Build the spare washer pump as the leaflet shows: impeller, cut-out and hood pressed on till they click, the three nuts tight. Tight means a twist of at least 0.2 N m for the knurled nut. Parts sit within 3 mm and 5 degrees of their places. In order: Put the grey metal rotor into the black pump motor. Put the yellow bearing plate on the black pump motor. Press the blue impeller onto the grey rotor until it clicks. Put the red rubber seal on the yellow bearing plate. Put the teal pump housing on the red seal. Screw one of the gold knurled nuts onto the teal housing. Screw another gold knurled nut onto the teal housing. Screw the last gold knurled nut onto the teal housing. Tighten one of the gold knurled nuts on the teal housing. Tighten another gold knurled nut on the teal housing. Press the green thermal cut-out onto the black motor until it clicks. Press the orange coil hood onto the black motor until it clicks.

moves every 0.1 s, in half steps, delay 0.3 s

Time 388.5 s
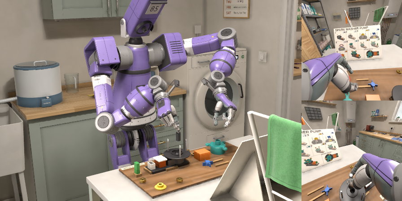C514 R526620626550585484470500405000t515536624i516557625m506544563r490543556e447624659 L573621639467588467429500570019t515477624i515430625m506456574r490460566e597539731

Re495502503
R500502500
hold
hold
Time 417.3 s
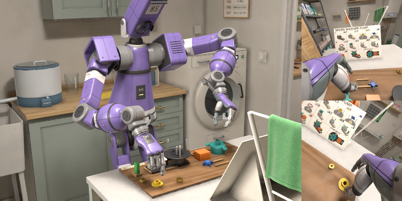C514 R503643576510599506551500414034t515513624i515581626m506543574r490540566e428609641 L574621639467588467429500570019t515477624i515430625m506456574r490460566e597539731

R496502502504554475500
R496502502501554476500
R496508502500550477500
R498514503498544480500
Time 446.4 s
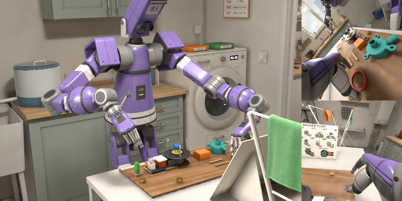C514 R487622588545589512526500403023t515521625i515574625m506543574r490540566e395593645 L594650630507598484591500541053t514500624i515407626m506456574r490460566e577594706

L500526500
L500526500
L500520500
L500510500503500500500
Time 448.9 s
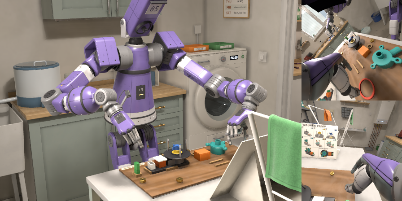C514 R487622588545589512526500403023t515521625i515574625m506543574r490540566e395593645 L590638629507599484592499538040t515491624i515416625m506456574r490460566e579594708

L504500501t500506500i500493500
L510500500500498500500t500509500i500490500
L513502500500496500500i500492500
L514512501498496499500
L516524502498496499500
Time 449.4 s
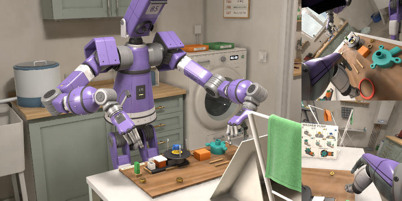C514 R487622588545589512526500403023t515521625i515574625m506543574r490540566e395593645 L590638630507599485593500538042t514492624i515415626m506456574r490460566e579593708

L513544503
L508556499500498500500
L503552500
L501534498
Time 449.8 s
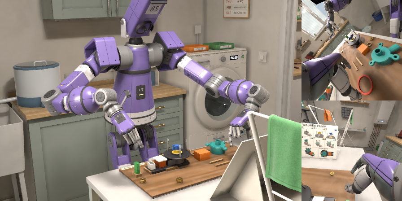C514 R487622588545589512526500403023t515521625i515574625m506543574r490540566e395593645 L593640630507598484592500540053t514499624i515407626m506456574r490460566e579593708

L500516500
hold
hold
hold
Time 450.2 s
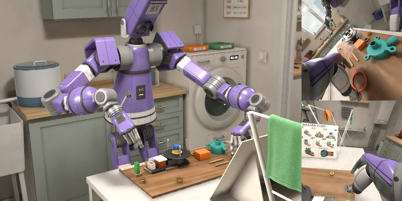C514 R487622588545589512526500403023t515521625i515574625m506543574r490540566e395593645 L594649630507599484591500541053t514499624i515407626m506456574r490460566e577594705

hold
L500504500
L500508500
L500518500499500502500
L500526500
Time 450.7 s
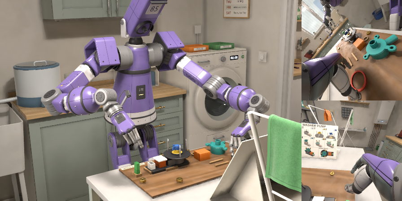C514 R487622588545589512526500403023t515521625i515574625m506543574r490540566e395593645 L594650630507598484591500541053t514499624i515407626m506456574r490460566e577594705

L498528499
L498520499
hold
hold
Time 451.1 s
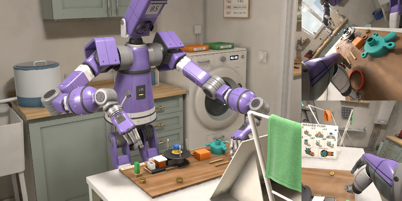C514 R487622588545589512526500403023t515521625i515574625m506543574r490540566e395593645 L594654630507598484591501541053t514499624i515407626m506456574r490460566e576594704

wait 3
Lt500495500i500505500
Lt500490500i500510500
L500502500t500498500i500501500m500500499r500500499
Lt501500500i500499500m500501500r500500499
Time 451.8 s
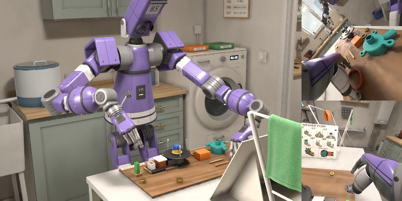C514 R487622588545589512526500403023t515521625i515574625m506543574r490540566e395593645 L594656630507598484591500541053t514499624i515407626m506456574r490460566e575595703

Lt500497500i500503500m500500501r501500500
Lt500499500i500503500m500500499r500500499
hold
Lm500500498
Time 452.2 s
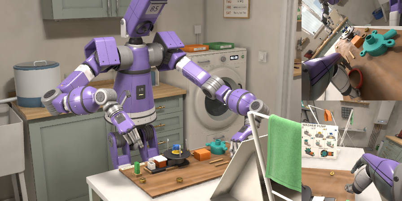C514 R487622588545589512526500403023t515521625i515574625m506543574r490540566e395593645 L594656630507598484591500541044t514493624i515412626m506456574r490460566e575594703

Lt501499500r500500499
Lm500500499
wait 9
L500500500
hold
hold
hold
L500498500
hold
hold
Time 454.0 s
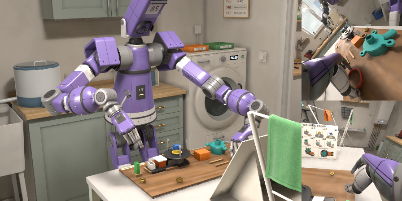C514 R487622588545589512526500403023t515521625i515574625m506543574r490540566e395593645 L594656630507598484591500541043t515493624i515413626m506456572r490460564e575595703

Li500501500
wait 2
Lt500496500i501504500m500500499r500500499
Lm500500497r500499498
Lt500495500i500504500r500500497
Lt500495500i500505500m500500497r500499497
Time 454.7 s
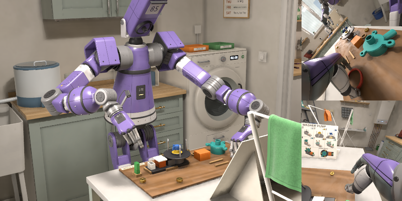C514 R487622588545589512526500403023t515521625i515574625m506543574r490540566e395593645 L594656630507598484591500541043t515493624i515414626m506456572r490460564e575595703

Lt500495500
Lt500495500i500505500
hold
hold
